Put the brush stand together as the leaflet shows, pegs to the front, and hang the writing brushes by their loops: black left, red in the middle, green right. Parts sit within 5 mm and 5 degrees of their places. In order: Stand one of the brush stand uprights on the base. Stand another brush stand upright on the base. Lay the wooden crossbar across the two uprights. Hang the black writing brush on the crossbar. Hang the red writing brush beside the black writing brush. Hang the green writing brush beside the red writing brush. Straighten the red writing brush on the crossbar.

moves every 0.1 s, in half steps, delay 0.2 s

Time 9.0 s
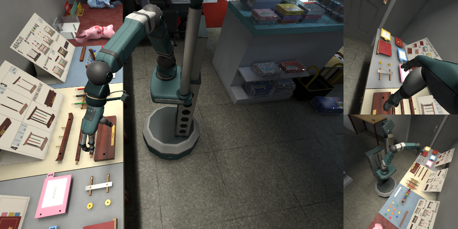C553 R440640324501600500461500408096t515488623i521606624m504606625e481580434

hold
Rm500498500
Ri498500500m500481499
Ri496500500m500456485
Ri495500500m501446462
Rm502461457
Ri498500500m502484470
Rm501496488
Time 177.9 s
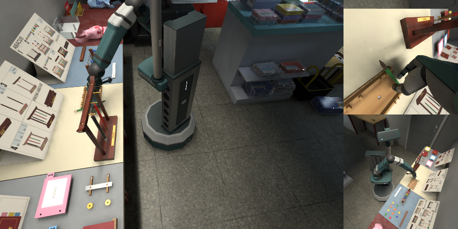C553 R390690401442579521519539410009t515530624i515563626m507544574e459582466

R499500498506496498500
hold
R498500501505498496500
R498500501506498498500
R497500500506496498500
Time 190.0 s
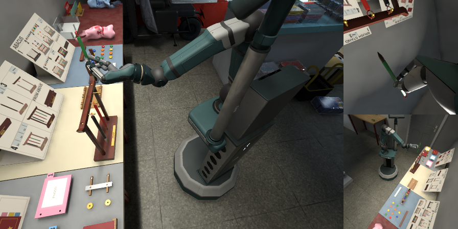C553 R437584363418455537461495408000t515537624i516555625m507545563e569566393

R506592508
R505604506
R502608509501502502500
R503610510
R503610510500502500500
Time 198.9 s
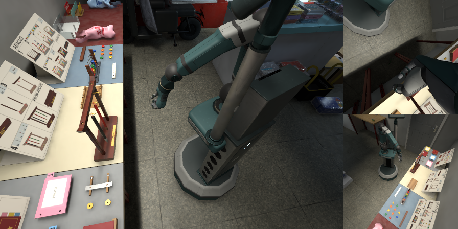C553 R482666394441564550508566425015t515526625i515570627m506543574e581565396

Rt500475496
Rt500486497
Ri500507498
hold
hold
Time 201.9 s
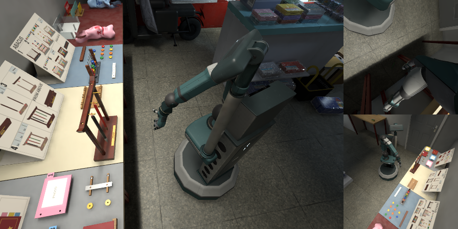C553 R481712394441564550508566425072t515487623i515606624m506543574e580610396

R500540500e503544500
R500544500e500544500
R500546500e499544498
R500544500e500544500
R500544500e500544500
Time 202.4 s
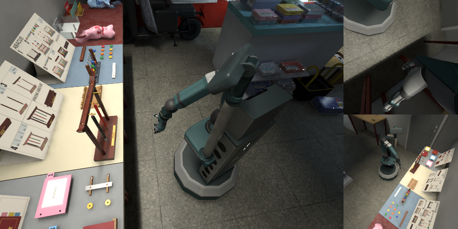C553 R481723394441564550508566425072t515487623i515606624m506543574e580621396

R500542500e500544500
R500542500e503544500
R500542500e503544500
R500544500e500544500
R500546500e500544500
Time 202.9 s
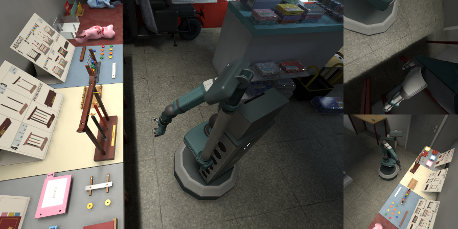C553 R481734394441564550508566425072t515487623i515606624m506543574e580632396

R500544500e500544500
R501544502e500544500
R500544500e500542500
R500542500e500544500
R500544500e500544500
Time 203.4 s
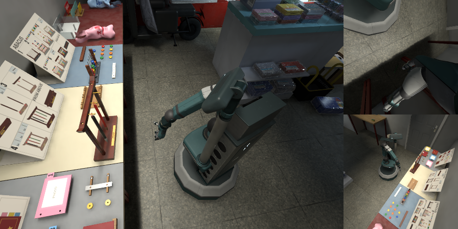C553 R481745394441564550508566425072t515487623i515606624m506543574e580643396

R500542500e500544500
R502544499e500544500
R502542499e503544500
R500542500e503544500
R500540500e503544500
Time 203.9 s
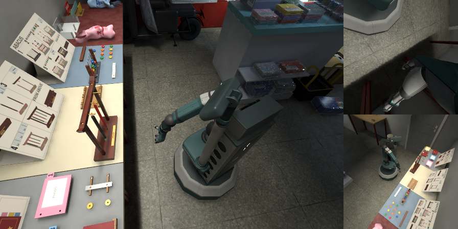C553 R481756394441564550508566425072t515487623i515606624m506543574e580655396

R500534500e506544501
R500526500e506536501
R500520500e503526500
R500514500e500514500
hold
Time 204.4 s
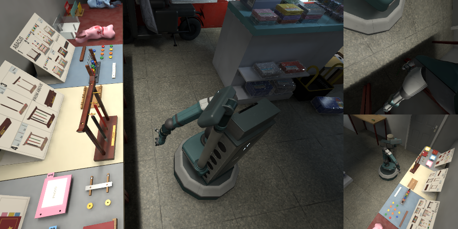C553 R481765394441564550508566425072t515487623i515606624m506543574e581664396

hold
hold
R490520498497508500500t500511502i499484502
R478542495493516501500t500512502i499483500
R464566491487524503500t500513501i500486496
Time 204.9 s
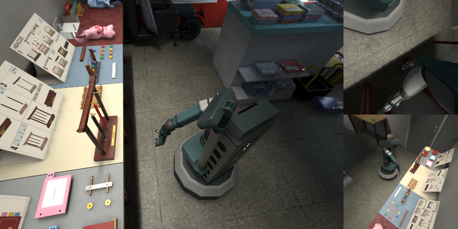C553 R481767394442564551506565425067t515490624i515601625m506543574e580665396

R457578486484532503500t500509496i501488484
R453588484481534503500t500509491i501489484
R453590484481534503500t500511484i501490489
R452588483481534505500t501511485i501490496
R452588483480536504500t501512491i501489500
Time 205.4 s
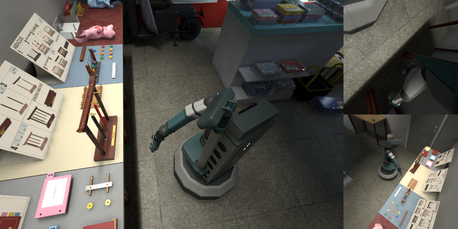C553 R471787391456571555484555418034t516510616i516577608m506543574e556669393

R453588482480536504500t501511496i501495500
R453586482480534504500t501512499i500495500
R452586480480534504500t500502499i501496498m500500499
R452588480478534505500t500498500i500497500m500501500
R453588482478534505500t501500500
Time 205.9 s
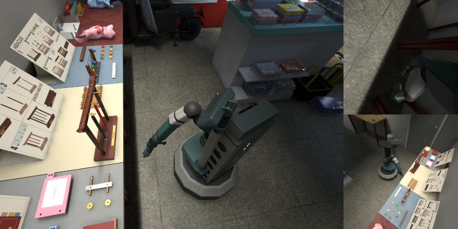C553 R459810388471579554457539419013t517527606i517565607m506543574e531682390

R453586482478534505500t501503500m500500501
R453588482478534505500t500504500
R455588480478532502500t500505498i501494497m500500499
R454588479478532502500t501511496i502489495m500500497
R454586479477534504500t500501500i500501500m500500501
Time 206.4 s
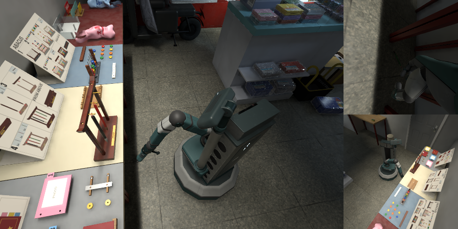C553 R447833384484588545433524430010t517529606i518563607m506543574e513700388

R455586480475534505500m500500502
R455586480477532504500
R455588480477532504500
R455588480475532505500
R455586480475532505500
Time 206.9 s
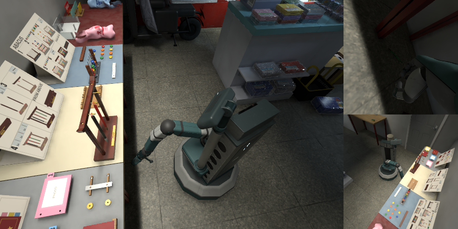C553 R436856379494595530415510449009t517530606i518564607m506543575e501723386

R458580481477530504500
R466566484481524503500
R477548488487516503500
R486524493493508504500
hold
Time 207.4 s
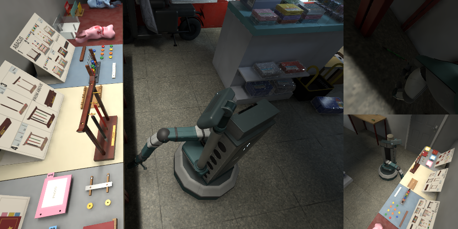C553 R427874374497599514405502469009t517530606i518564607m506543575e497744385

R499500498
hold
hold
B505500505
B515500513
B527501524
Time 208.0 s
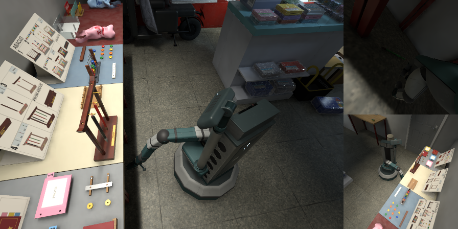C553 R426875374496599513405500470009t517530606i518564607m506543575e496745385

R500500497 B537501534
B547502542
B555502549
B562503556
B567504560
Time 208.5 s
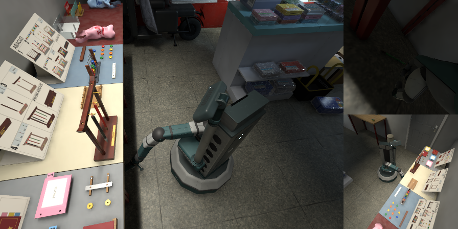C553 R417875370495599512409500458009t517530606i518564607m506543575e486745390

B570504562
R502500499 B571504562
B571504563
B569504561
B565504557
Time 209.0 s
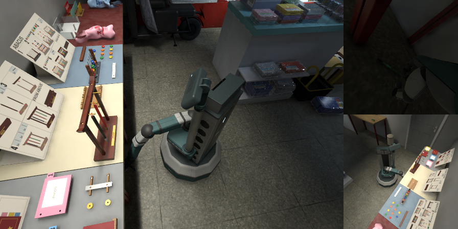C553 R403875360492599510421500439009t517530606i518564607m506543575e465745395

B559503552
B551503544
R498500501 B543502536
B533501528
B522501518
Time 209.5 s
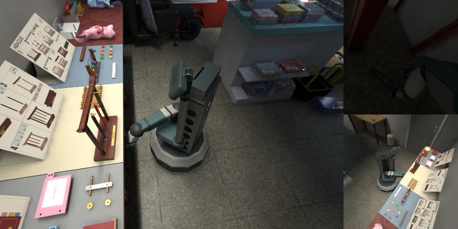C553 R393876351491599509433500426009t517530606i518564607m506543575e448745396

R500498500 B510501509
R498498501
hold
hold
hold
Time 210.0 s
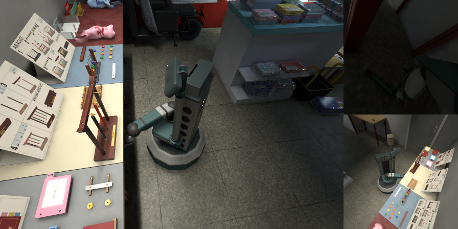C553 R391875350490599509435500424009t517530606i518564607m506543575e444745396

R499520506 B500500500
R498540510500502500500
R497556513
R497556513498504501500
R499554511
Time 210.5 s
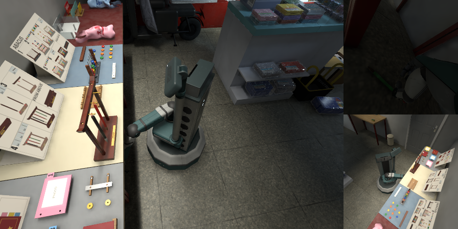C553 R390882351491599509434500425009t517530606i518564607m506543575e444752397

R498546507
R498538504
R500532503
R500518500
hold
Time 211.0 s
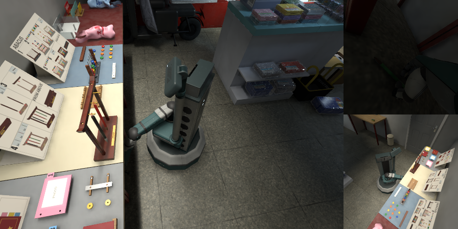C553 R390894353490599508433500425009t517530606i518564607m506543575e444763398

R500500500
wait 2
R503500497
R505500496499502498500
R506500495
R505498496
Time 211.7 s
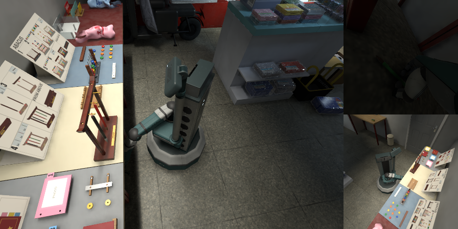C553 R390895352491599508433500426009t517530606i518564607m506543575e444764398

R503498497500498500500
hold
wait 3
R500502500
R500504500
hold
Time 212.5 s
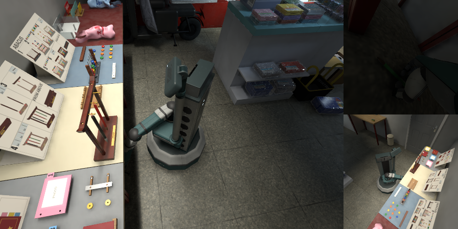C553 R391894352491599508433500425009t517530606i518564607m506543575e444764398

R500502500
R500502500
hold
R500502500
hold
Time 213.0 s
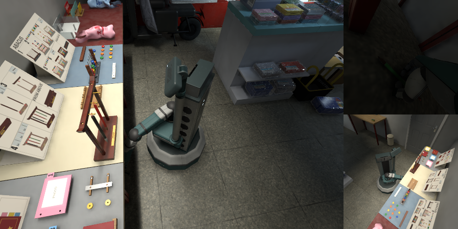C553 R391895352491599508433500425009t517530606i518564607m506543575e445765398

hold
hold
Rt500505501i500496501
hold
Rt500504500i500495500
Ri501494500
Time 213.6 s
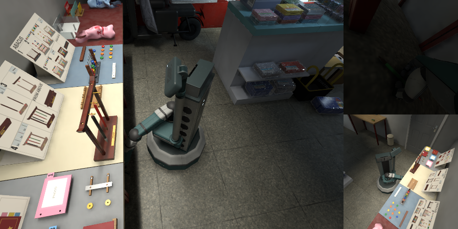C553 R391896352491599508433500425006t517532607i518562608m506543575e445765398

Rt500501500i501494500
Rt500497500i501495500
hold
Rt500501499i500498498m500500499
Rt500504498i500498497m500500497
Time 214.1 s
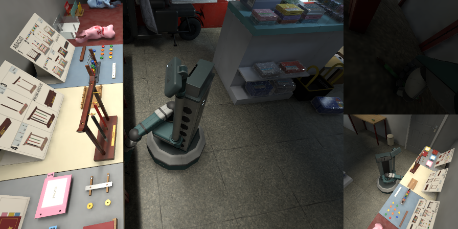C553 R391896352491599508433500425001t517533607i519555608m506543575e445765398

Ri500498498
R500502500i501497499m500500497
Rm500500497
R500500500m500500497
Rm500500497
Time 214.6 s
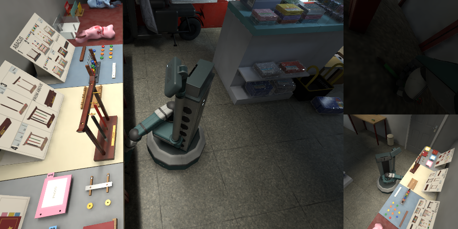C553 R391896352491599508433500425000t517535606i519555608m506544571e445766398

hold
R500502500m500500497
hold
hold
Rm500501498
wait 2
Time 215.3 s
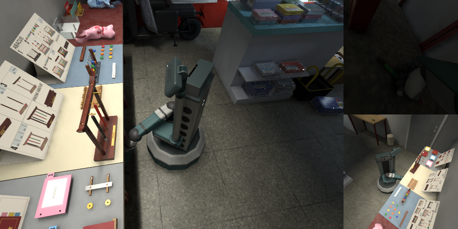C553 R391896352491599508433500426000t517535606i519554608m506544564e445766398

Rt500501500i500498499
Rt500499500i500499500m500499501
Rt500498500i500502500
Rt500496500i500505500
Rt500495501i500505500
Rt500498500
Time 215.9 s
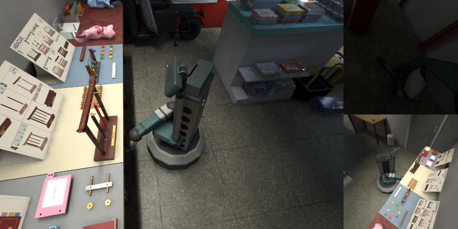C553 R391896352491599508433500426002t517533606i519556607m506544565e445766398

Ri499503501
hold
Rt500501500
Ri500502501
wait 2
R496500498
R495498497
Ri500501500
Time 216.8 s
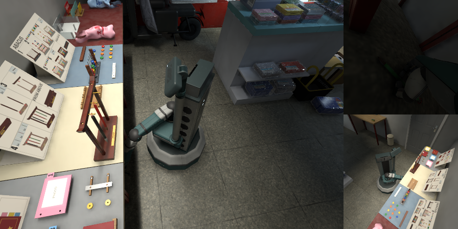C553 R391896352491599508433500425006t517531606i519560608m506544565e445766398

R500500500
Ri499501500m500500504
Ri499501500m500500506
Rt500503500i500496500m500500508
Rt500505501i500495500
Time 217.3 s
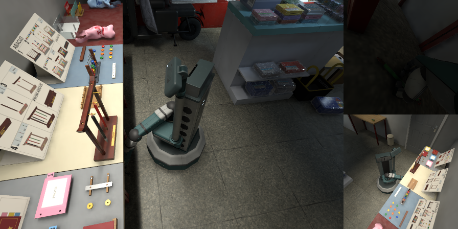C553 R391896351491599508433500425006t517531606i518562608m506543567e445766398

Rt500504500i500495500
Rt500498500i500495500
Ri501495500
Ri501495499
Rt500501500i500499499
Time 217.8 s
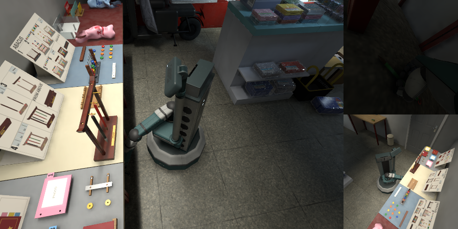C553 R391896351491599508433500425001t517533606i519556608m506543574e445766398

Rt500505499i500498498m500500498
Rm500500497
R500502500i501497499m500500497
Rm500500497
R500500500t501503499m500500497
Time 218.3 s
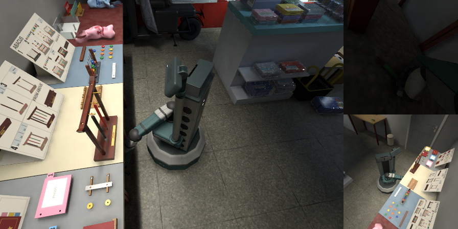C553 R391896351491599508433500425000t517534606i519554608m506543572e445766398

Ri500496498m500500497
hold
Rm500500497
hold
hold
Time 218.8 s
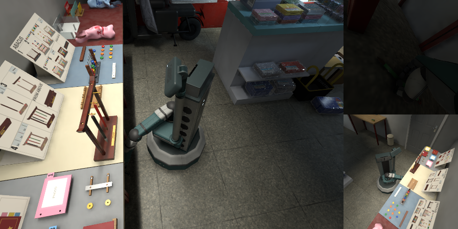C553 R391896351491599508433500426000t518534606i519554608m507544567e445766398

Ri501497498m500501499
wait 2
R500496500
R500492500
R498486501
R497482500
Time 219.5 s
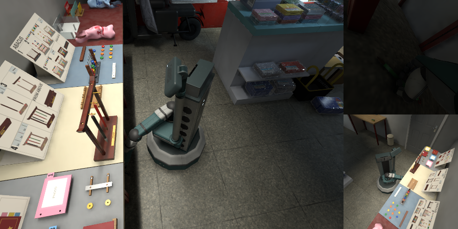C553 R391896351491599508433500425000t518534606i519554608m507545565e445765398

R499480498
R500480500
R500480500
R500480500
R500474500
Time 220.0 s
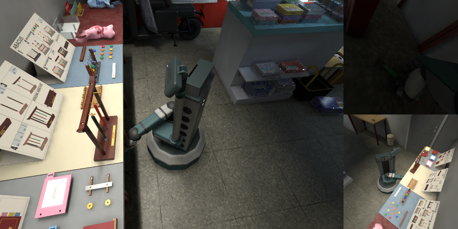C553 R391891351491599508433500425000t518534606i519554608m507545565e444760397

R500468500
R500466500
R500468500
R498472501
R498478501
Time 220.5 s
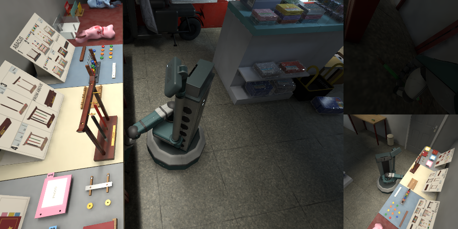C553 R391884351491599508433499425000t518534606i519554608m507545565e444752397

R500486500
hold
hold
hold
R518498509
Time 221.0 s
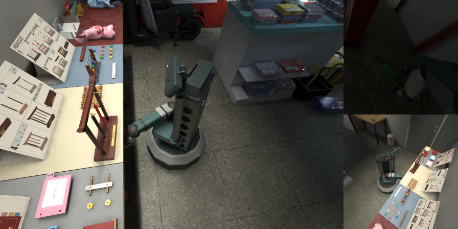C553 R391880351491599508433500425000t518534606i519554608m507545565e444749397

R540496516500498500500
R556492524502496499500
R564492527502496499500
R568490529502496499500
R570492531502496499500
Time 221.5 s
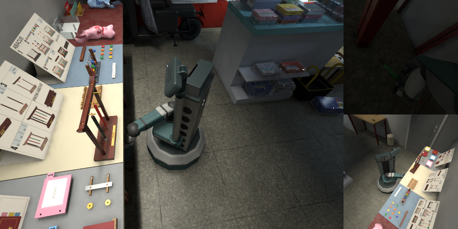C553 R401879356491599508435500424000t518534606i519554608m507545565e445743396

R568492532502496499500
R567492530500496500500
R557492528500496500500
R542494522
R523498512
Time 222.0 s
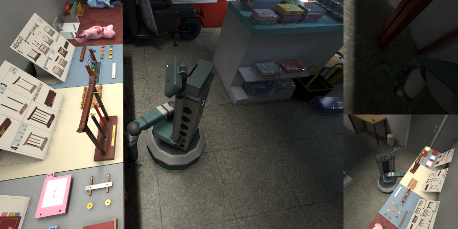C553 R418876363491599508438500422000t518534606i519554608m507545565e448737394

R508500504502500499500
hold
hold
hold
B500500503
B499500508
